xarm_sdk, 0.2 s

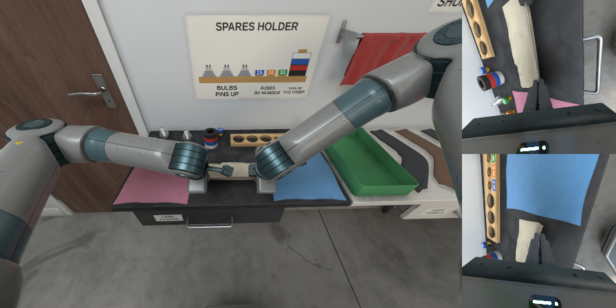R 558 -94 831, 53 1 -85, -85 -1 -53, 3. L 555 92 832, 53 0 -85, -85 -1 -53, 3. Base. Head 0 42. Camera 139 0 1326, 74 0 -67, 0 -100 0
right.set_servo_cartesian([557.6, -94.3, 831.3, -147.9, -0.1, -89.0])
right.set_gripper_position(20)
left.set_servo_cartesian([555.0, 91.7, 832.5, -148.3, -0.4, -89.8])
left.set_gripper_position(20)
base.move(0.0, 0.0, 0.0)
head.move(0.1, 42.1)

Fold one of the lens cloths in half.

right.set_servo_cartesian([548.1, -94.2, 826.1, -145.5, -0.1, -89.0])
right.set_gripper_position(27)
left.set_servo_cartesian([545.5, 91.8, 827.3, -145.8, 0.1, -89.8])
left.set_gripper_position(23)
base.move(0.2, 0.2, 0.0)
